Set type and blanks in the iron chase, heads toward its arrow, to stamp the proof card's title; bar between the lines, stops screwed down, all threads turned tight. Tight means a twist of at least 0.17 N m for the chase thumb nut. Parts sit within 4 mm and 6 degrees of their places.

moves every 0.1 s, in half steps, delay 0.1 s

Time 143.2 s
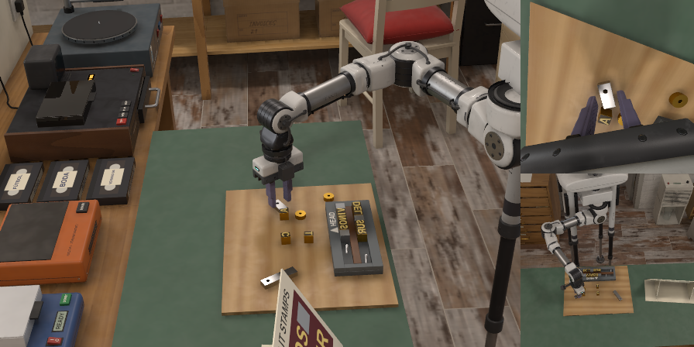C533 R499779648499600500585501553032e578714689

R500512500
hold
hold
R500500500500500500468
hold
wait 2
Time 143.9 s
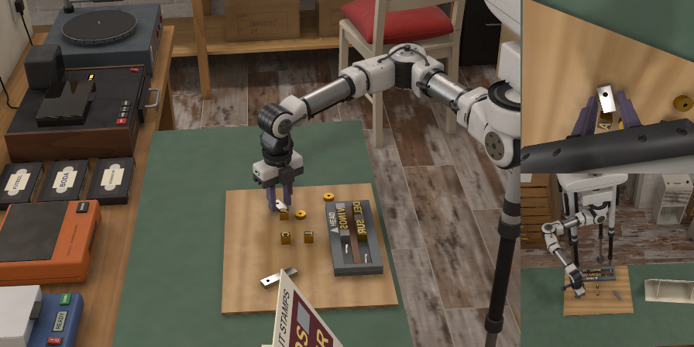C533 R499781648499600500585501553031e578715690

hold
hold
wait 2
R500488500
R500472500
R500456500
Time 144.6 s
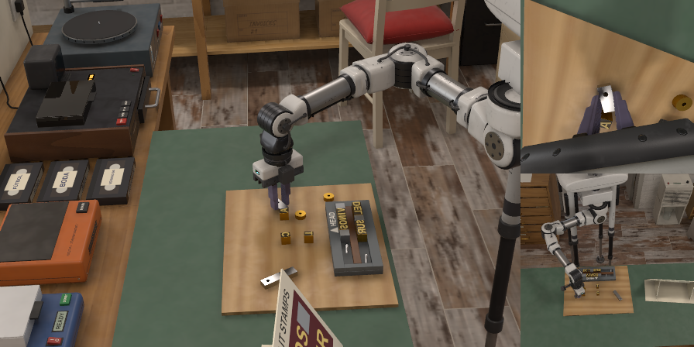C533 R499778648499600500585501553020e578713690

R500450498500498500500
R508456490500484500500
R518464478500464500500
R532476458500432500500
R543486442500406500500e506506504
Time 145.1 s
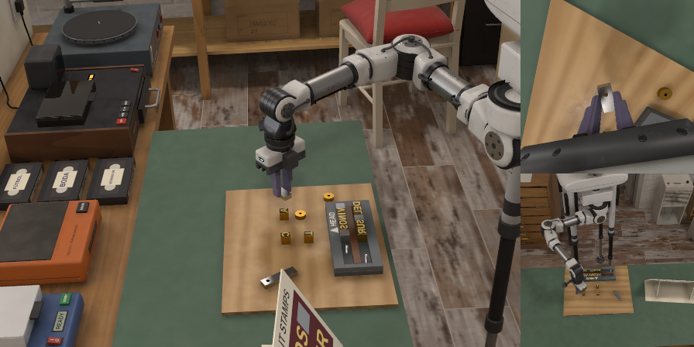C533 R503768643499600500569501573020e580708690

R551494435500392498500e500514502
R553498433500388498500
R555500431500386498500
R555500431500384498500
R553498431498386498500
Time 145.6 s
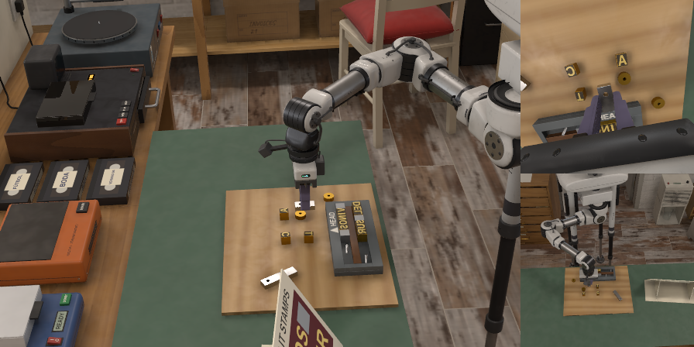C533 R516768626500600500476499597020e579710689

R553500431498386498500
R553502431498386500500
R553504433500388500500
R551506437500394498500e472516486
R545510444500406498500e470518482
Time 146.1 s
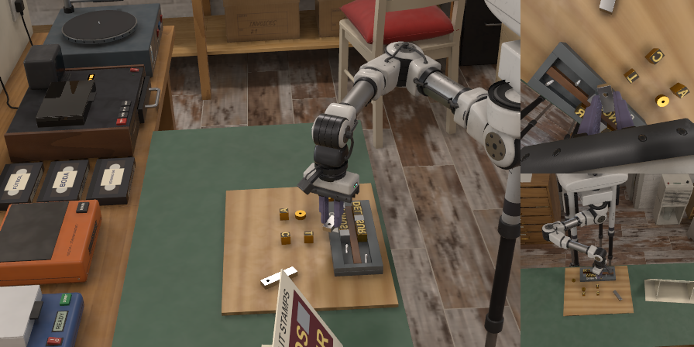C533 R529769609500600500406500533020e573713686

R532510460500432498500e478516488
R518508476500460500500
R508506488498482500500
R502506496
R500504500
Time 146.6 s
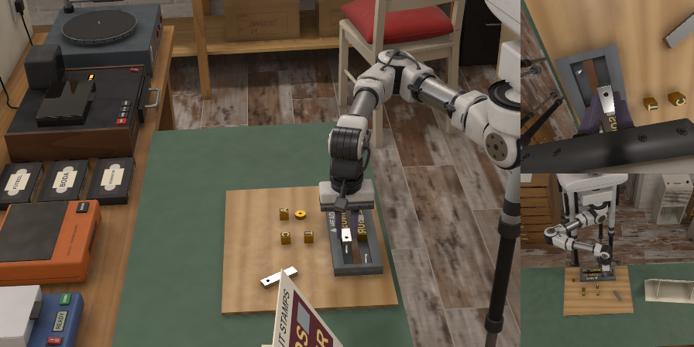C533 R534771602500600500400500499020e570716684

hold
R500502500
hold
hold
hold
R500502500500500498500
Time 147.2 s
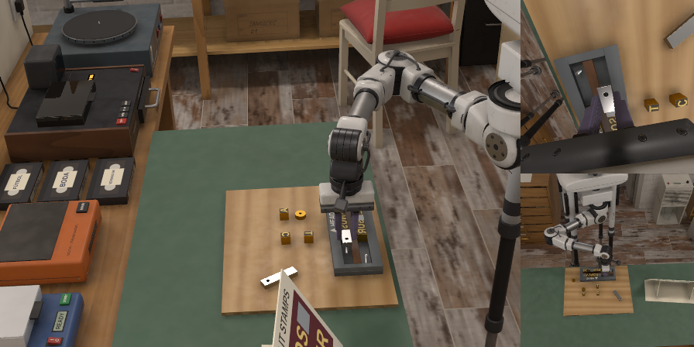C533 R534771602500600500400500499020e570716684

R500508500500500496500
R500512500500500490500
R498514500500500484500
R498514500
R498512500500500494500
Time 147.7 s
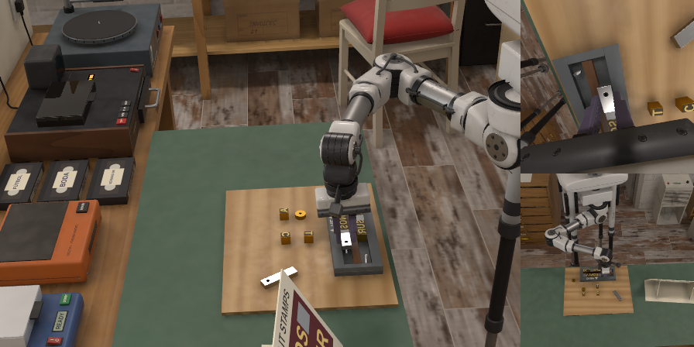C533 R534774602509600500400509499020e568718683

R498508500
R496506500500500502500
R496506500500500510500
R498508500500502516500
R498508502500502514500
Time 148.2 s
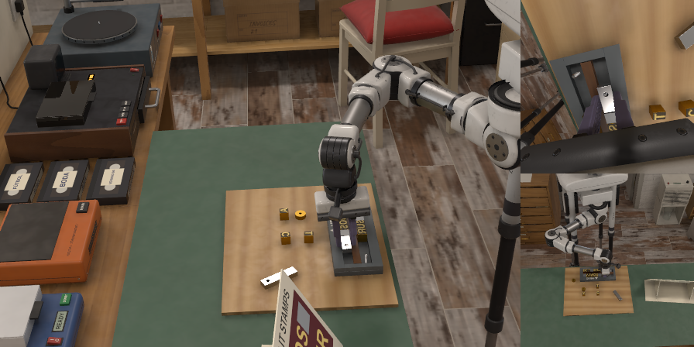C533 R534776602504600500400504499020e569718684

R500508500500500510500
R500504500
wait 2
R500500500500500500510
R500500500500500500507
hold
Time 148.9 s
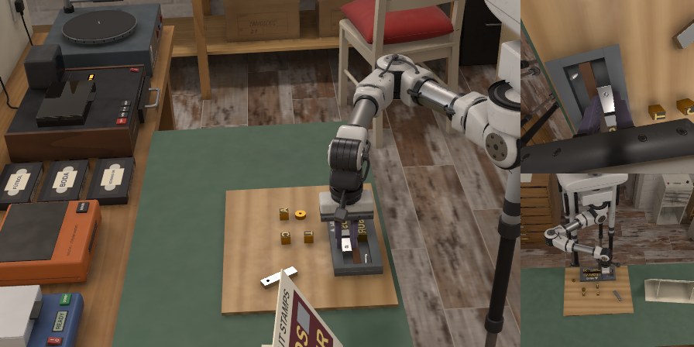C533 R534777602500600499400500499025e570719685

hold
hold
hold
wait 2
R500484500
R496468500500502500500
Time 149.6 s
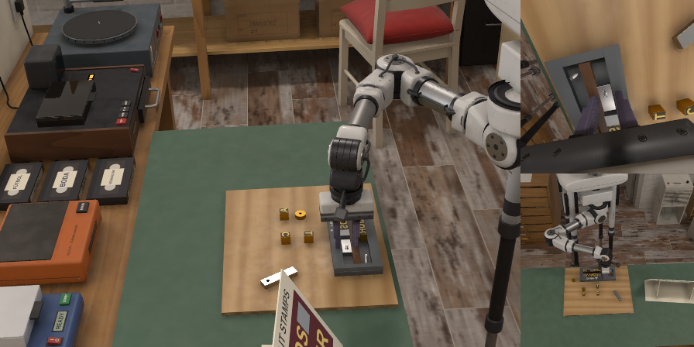C533 R534777602500600499400500499027e570718685

R482464492500514500500
R464474482500530500504
R436484465500552500500
R410492455500570500500
R399500449500580500500
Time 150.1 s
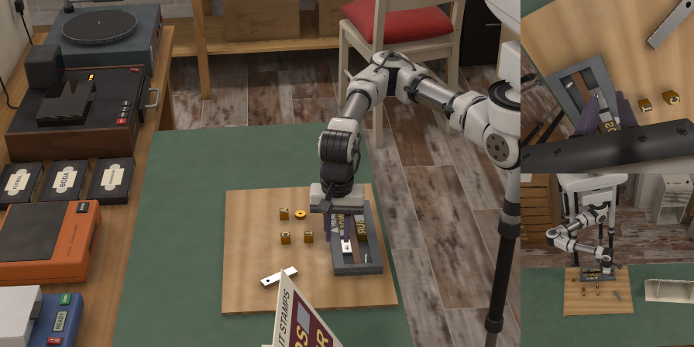C533 R524770598500600499403500526027e561714677

R399508449502582500500
R403514449502580500500
R411518453502572502500
R434516465500554502500
R460512480500532502500
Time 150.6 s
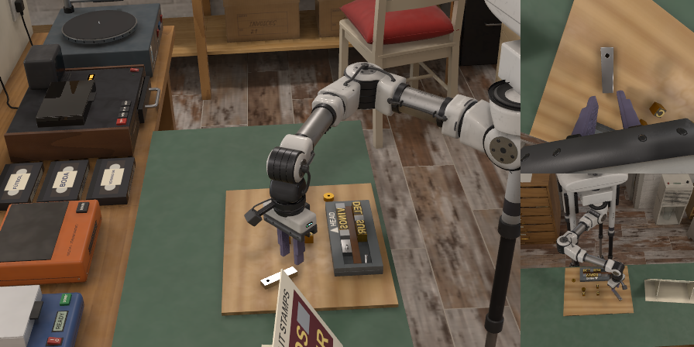C533 R500773585501600500441500581031e546713660

R482510492500514502500
R494508498
R498506500
R500504500
hold
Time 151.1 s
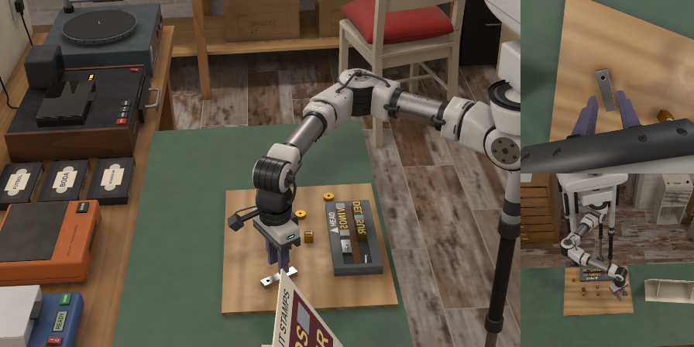C533 R496775584500600500449500586031e545714658

hold
hold
R502512500498502500500
R502522500e500520502
R502528500
R500526500
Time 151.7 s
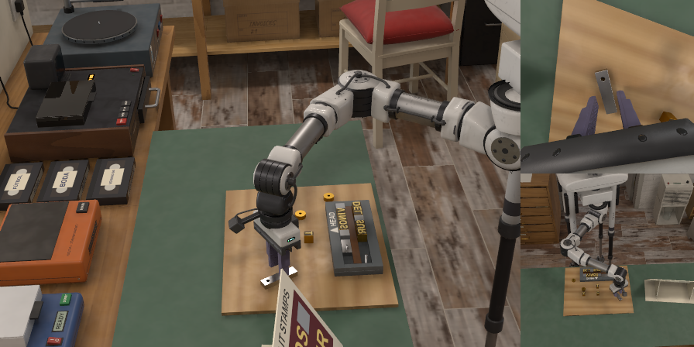C533 R496778584500600499450501586031e545717659

R500520500
R500512500
hold
hold
R500500500500500500469
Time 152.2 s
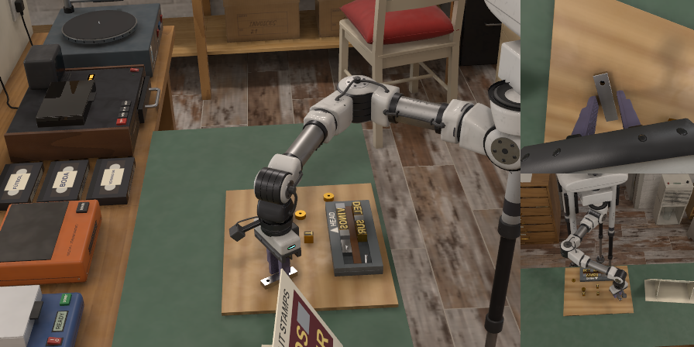C533 R496781584500600499450501586031e545718659

hold
hold
hold
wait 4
R500488500
R500474500
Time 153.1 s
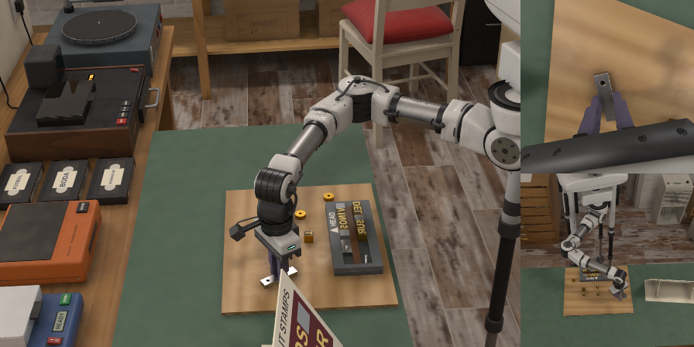C533 R496781584500600499450501586020e545718659

R500456500
R504448500500498500500
R522452506500486500500
R546464515500470500500
R580474527500448500500
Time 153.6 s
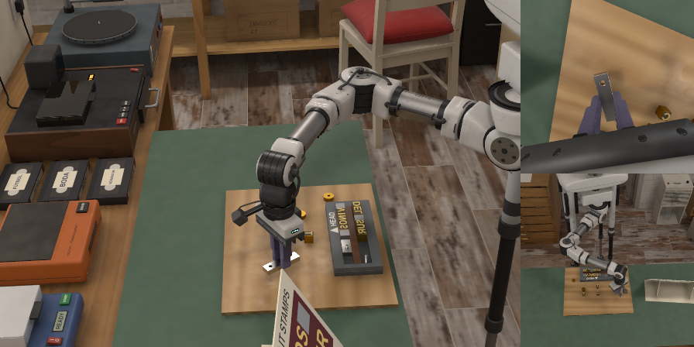C533 R501770585500600499441500581020e548712662

R610482535500430500500
R626494539500420500500e559508571
R628502541500418498500e561518567
R624508539500420498500
R614510535500426498500
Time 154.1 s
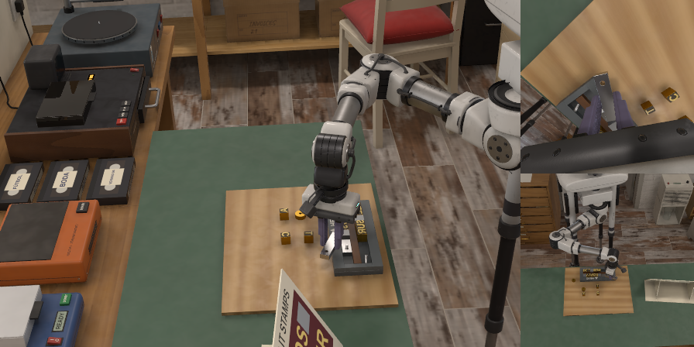C533 R531769594499600499404499527020e563714678

R584510525502446498500
R550508517502466498500
R522506508
R508506502
R502504500500500498500
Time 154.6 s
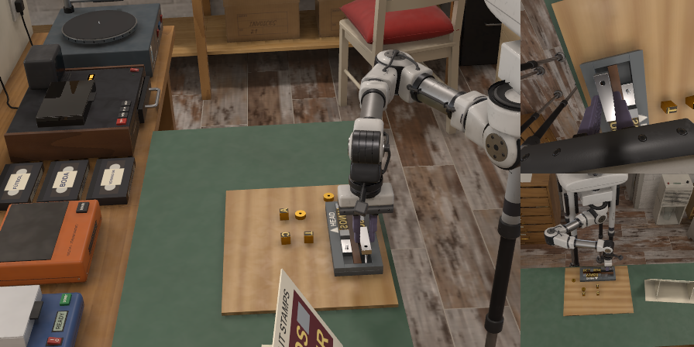C533 R544771598500600500400500499020e569715684

R500504500
hold
hold
hold
R500504500498500504500
R500508500498500506500
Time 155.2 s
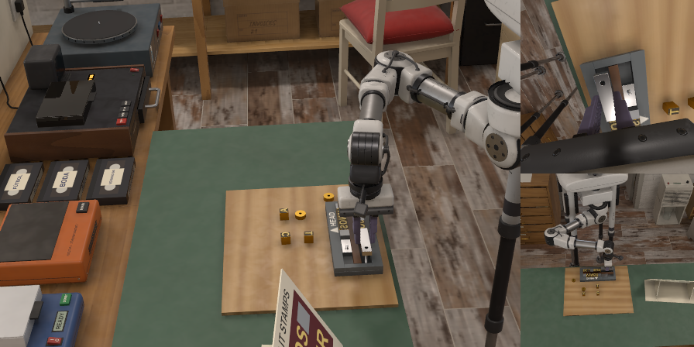C533 R543772598500600500400500499020e569716684

R500512500500500510500
R500512500500500514500
R502512500500498514500
R504510500
R502508500
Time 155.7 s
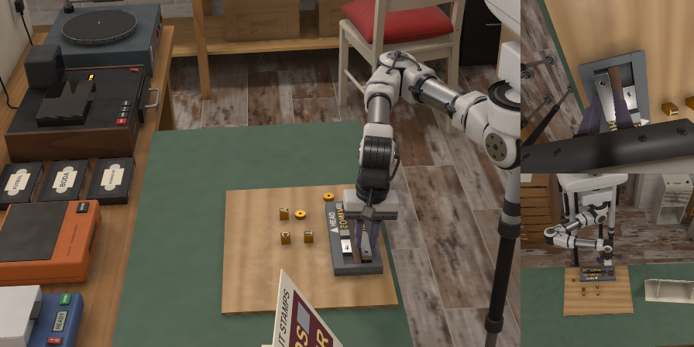C533 R544775598490600500401490499020e571717685

R502506500500500496500
R502506500500500490500
R502506498500500486500
R500508498500500486500
R500508500500500490500
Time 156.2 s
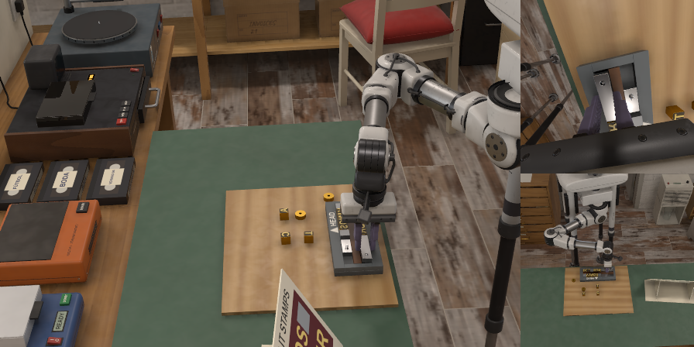C533 R544777598498600499400498499020e570718684

hold
hold
R500500500
hold
R500500500500500500510
R500500500500500500507
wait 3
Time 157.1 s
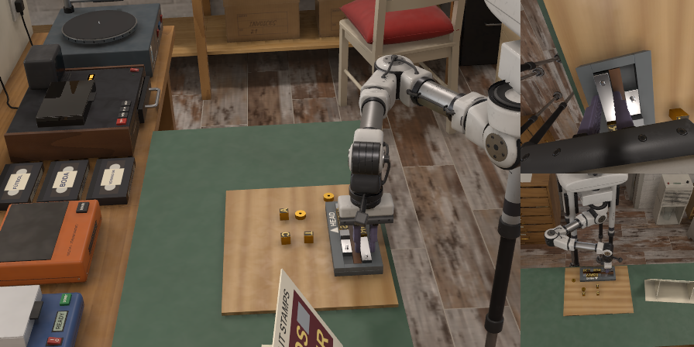C533 R544777598500600499400500499025e569719684

hold
hold
hold
R500482500
R498466502500498500500
R488464514500488500500
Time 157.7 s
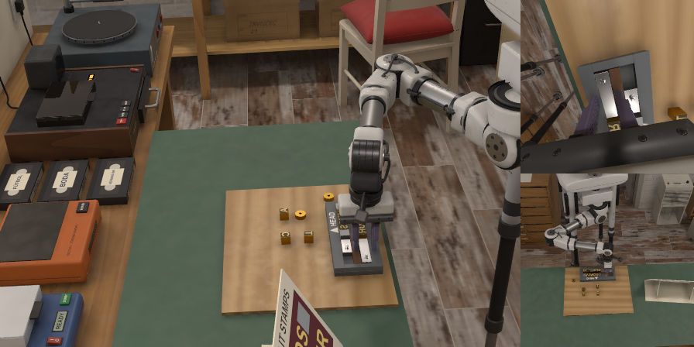C533 R543774598500600500400500499027e569717684

R474474532500472500509
R453484555500448500500
R439490575500430500500
R431496585500422498500e538518522
R431500585500420500500
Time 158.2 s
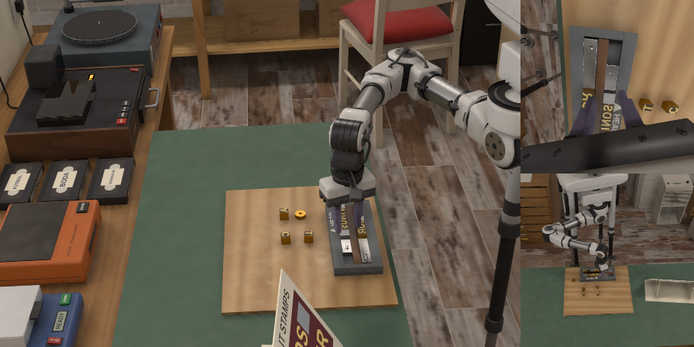C533 R532770613500600499411500454036e578717690

R431506585500418500500
R431508585502418502500
R433514583502422500500
R437518575500428500500
R453518555500446500500
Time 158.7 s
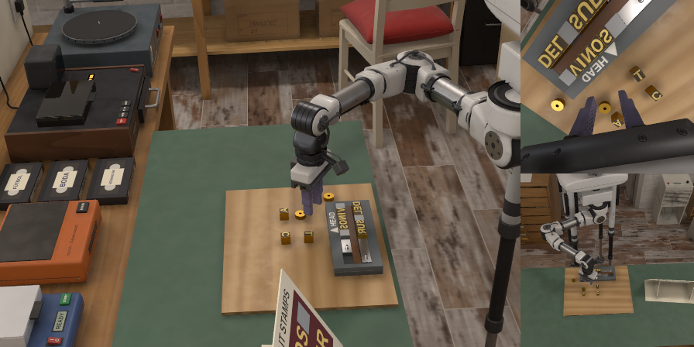C533 R515772634501600499461500408036e582721692

R472512534500468502500
R488508514502486502500
R496506504
R500506498
R500504498500500500500
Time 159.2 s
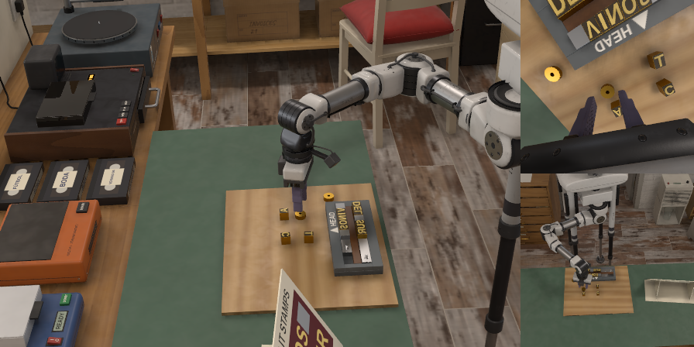C533 R511774639500600500475500403036e583722692

hold
hold
R500514500
R500526500
R500534500
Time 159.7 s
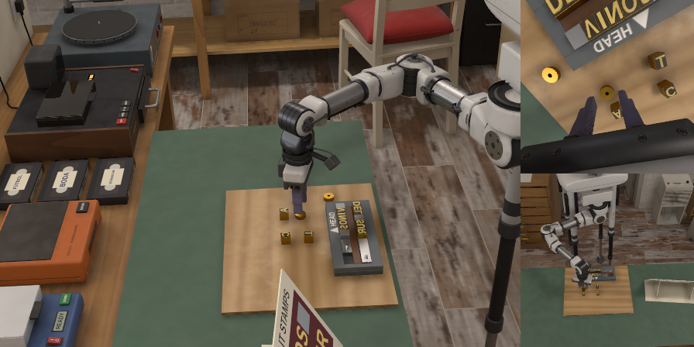C533 R511777639500600500475500403036e582723692

R500532500
R500524500
R500512500
hold
hold
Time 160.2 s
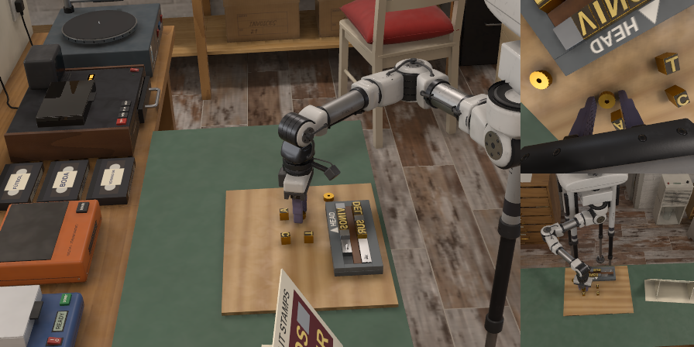C533 R511782639500600500475500403036e583725692

R500500500500500500464
hold
hold
hold
R500502500
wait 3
R500488500
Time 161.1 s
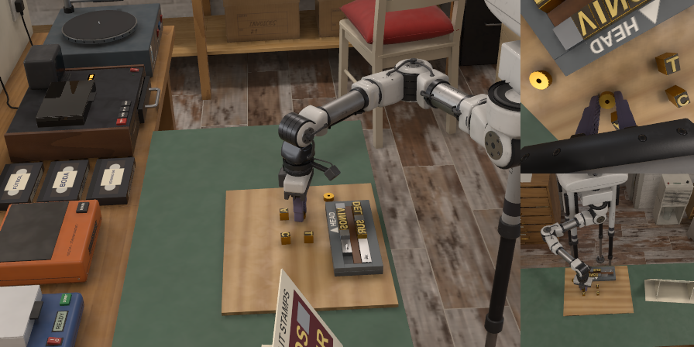C533 R511782639500600500475500403024e583725692

R500474500e500498500
R500458500e502488502
R502450498498498500500
R510454484500484500500
R522464462500466500500
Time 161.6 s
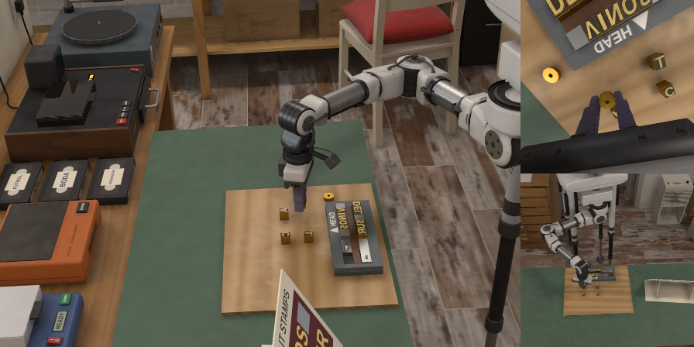C533 R512773638500600499479499402024e583722692

R541478430500438500500
R555486409500416500500
R563496397500404500500
R563502397500404498500
R561508399500408498500e452510471
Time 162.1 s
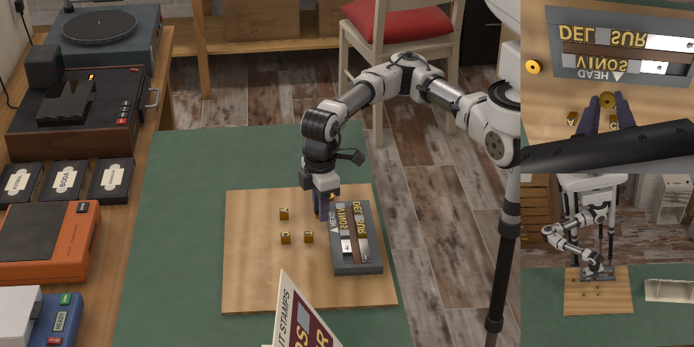C533 R525770615500600500547500412024e576720688

R557510407500416498500e450516469
R543508432498438500500e462510472
R524506460498462500500e478508484
R510506482498484500500e490504492
R504508494
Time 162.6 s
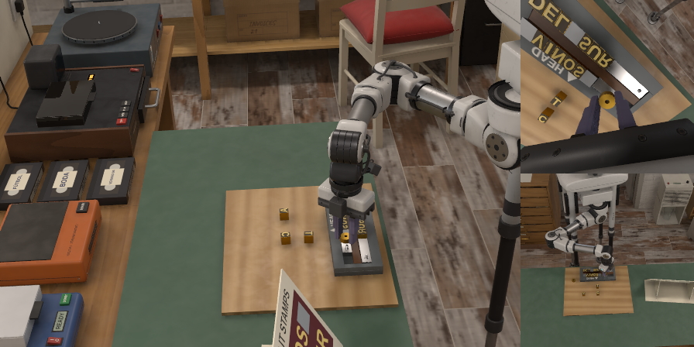C533 R534772600500600500583500444024e567722683

R500504500500500500500
R500502502
hold
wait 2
R500506500
R500510498
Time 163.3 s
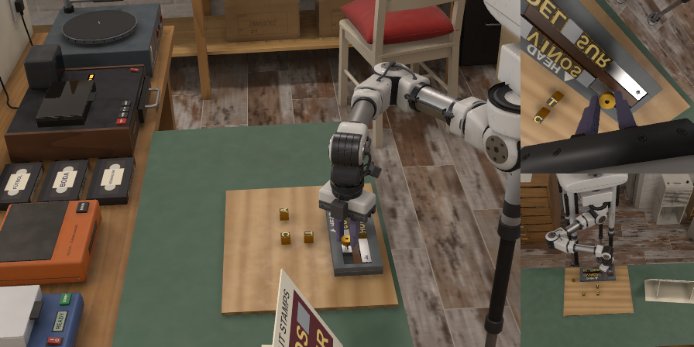C533 R534773600500600500583500444024e568722683

R500512498
R500510500
R500510500
R500508500
hold
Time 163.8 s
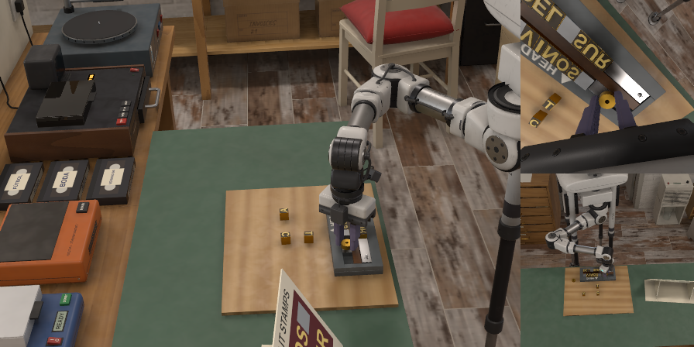C533 R534776600500600500583500444024e568724683

R500504500
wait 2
R500502500500548500500
R500502500500598500500
R500502500500624500500
R500502500500626500500e500502500
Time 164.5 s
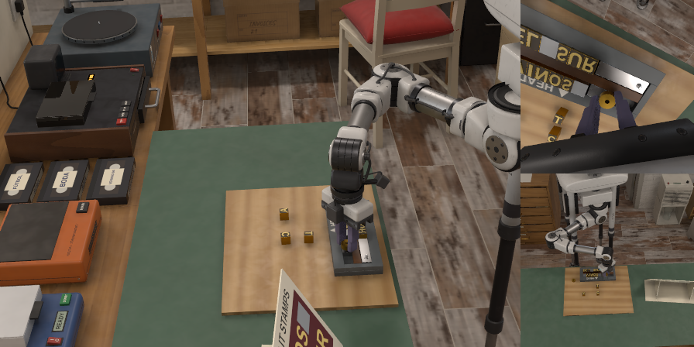C533 R534776600500600500542500409024e568723683

R500502500500626500500
R500502500500626500500
R500502500500626500500
R500502500500626500500
R500502500500626500500e500498500
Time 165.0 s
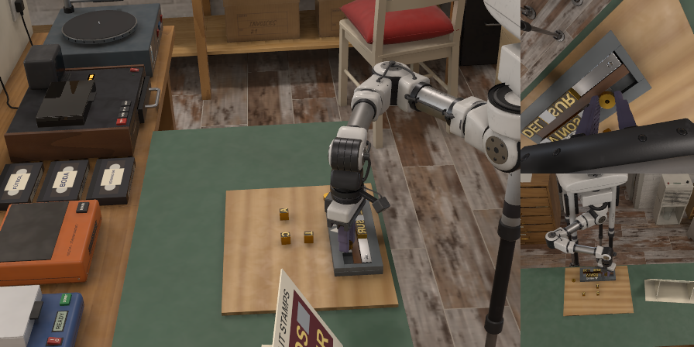C533 R534776600500600500437500422024e568721683

R500502500500626500500
R500502500502626500500
R500502500502626500500e498500500
R500502500500626500500
R500502500500626500500
